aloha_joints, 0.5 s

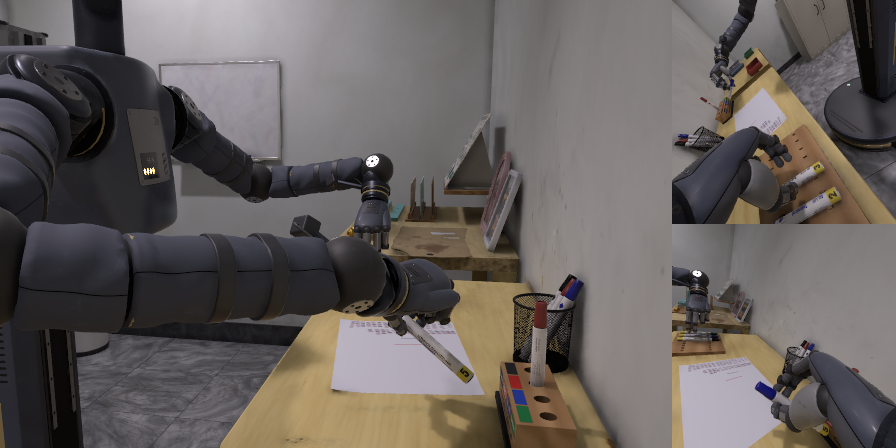R joints 43 63 -59 104 119 -27 -29, 520 -160 113, 3 60 -80, 74 52 42, 11, tips 15 31 125, 24 57 126, 6 57 126, -10 43 56, -22 42 51. L joints 30 58 -27 95 99 -90 -75, 449 320 73, 0 0 -100, 11 99 0, 28, tips 15 -26 124, 24 -69 125, 6 -69 125, -10 -40 66, -22 -39 60. Torso joints 626. Base. Camera 473 -866 354, -7 98 -16, 100 7 0
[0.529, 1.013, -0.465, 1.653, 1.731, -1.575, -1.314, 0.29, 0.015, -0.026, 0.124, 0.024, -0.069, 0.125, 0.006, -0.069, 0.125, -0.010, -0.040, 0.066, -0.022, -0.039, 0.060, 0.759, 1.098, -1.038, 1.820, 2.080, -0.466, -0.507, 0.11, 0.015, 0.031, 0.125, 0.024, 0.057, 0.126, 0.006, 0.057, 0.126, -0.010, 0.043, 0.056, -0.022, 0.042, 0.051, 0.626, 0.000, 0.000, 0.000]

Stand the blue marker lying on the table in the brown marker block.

[0.528, 1.013, -0.465, 1.654, 1.731, -1.575, -1.313, 0.29, 0.015, -0.025, 0.124, 0.024, -0.069, 0.125, 0.007, -0.069, 0.125, -0.010, -0.041, 0.065, -0.021, -0.039, 0.060, 0.449, 1.091, -0.733, 1.814, 2.437, -0.353, -0.683, 0.00, 0.016, 0.047, 0.120, 0.023, 0.050, 0.124, 0.006, 0.049, 0.122, -0.011, 0.042, 0.056, -0.021, 0.041, 0.051, 0.626, 0.000, 0.000, 0.000]
